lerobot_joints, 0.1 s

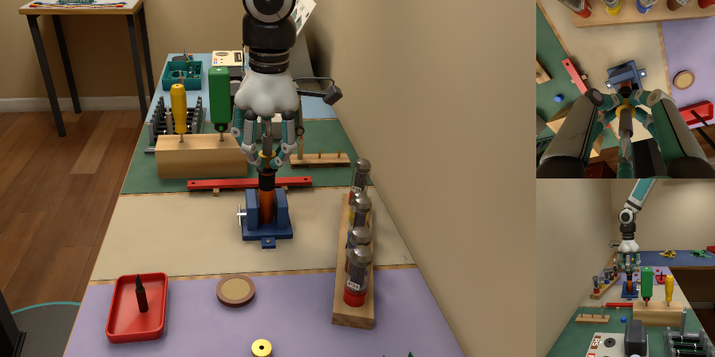R joints 17 52 95 0 33 154, 590 -164 151, 0 0 -100, -99 -16 0, 23, tips 0 -20 146, 19 -6 146, 11 16 146, -12 15 146, -18 -7 146. Torso joints 869. Base. Camera 450 -775 506, 19 82 -54, 98 -22 2
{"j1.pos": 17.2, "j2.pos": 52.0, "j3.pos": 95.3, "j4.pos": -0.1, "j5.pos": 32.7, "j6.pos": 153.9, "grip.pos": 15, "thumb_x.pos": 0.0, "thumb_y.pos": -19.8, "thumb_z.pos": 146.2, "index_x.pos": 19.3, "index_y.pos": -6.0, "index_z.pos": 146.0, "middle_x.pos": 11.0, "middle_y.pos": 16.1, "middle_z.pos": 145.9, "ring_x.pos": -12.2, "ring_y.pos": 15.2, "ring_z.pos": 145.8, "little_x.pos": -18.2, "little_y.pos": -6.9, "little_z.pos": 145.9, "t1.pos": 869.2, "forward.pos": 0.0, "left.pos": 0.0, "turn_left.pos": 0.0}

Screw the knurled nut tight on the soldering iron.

{"j1.pos": 17.2, "j2.pos": 51.8, "j3.pos": 95.4, "j4.pos": -0.2, "j5.pos": 32.9, "j6.pos": 153.9, "grip.pos": 5, "thumb_x.pos": 0.0, "thumb_y.pos": -6.8, "thumb_z.pos": 139.2, "index_x.pos": 4.2, "index_y.pos": -2.9, "index_z.pos": 137.9, "middle_x.pos": 1.0, "middle_y.pos": 1.2, "middle_z.pos": 136.2, "ring_x.pos": -3.3, "ring_y.pos": 4.1, "ring_z.pos": 137.9, "little_x.pos": -1.7, "little_y.pos": -1.8, "little_z.pos": 137.0, "t1.pos": 869.4, "forward.pos": 0.0, "left.pos": 0.0, "turn_left.pos": 0.0}
